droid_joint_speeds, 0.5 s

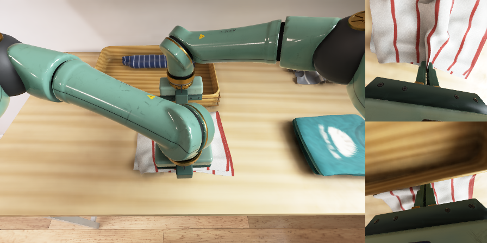R joints 106 4 -109 73 -105 89 -143, 539 3 802, -7 -1 -100, 4 -100 0, 3. L joints 101 11 -104 121 104 -97 145, 365 -3 803, 11 -1 -99, 4 -100 1, 4. Torso joints 214. Base. Head 0 54. Camera 196 0 1237, 58 0 -81, 0 -100 0

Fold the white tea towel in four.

[0.14, 0.05, 0.04, 0.08, 0.05, 0.11, 0.09, 1.00, 0.17, 0.04, 0.11, 0.05, 0.25, -0.04, -0.14, 0.95, 0.000, 0.000, 0.000, 0.000, 0.00, 0.00]
